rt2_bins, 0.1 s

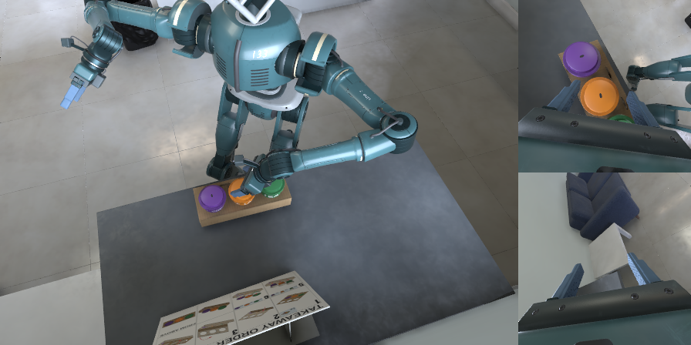R 432 -398 331, 73 -36 -58, -68 -47 -57, 80. L 396 116 153, 2 -58 -82, -100 -2 -1, 84. Base. Camera 831 368 1080, -45 -20 -87, -40 92 0

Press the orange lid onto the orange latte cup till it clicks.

0 128 128 128 128 128 128 69 121 122 141 128 128 128 60 128 128 128
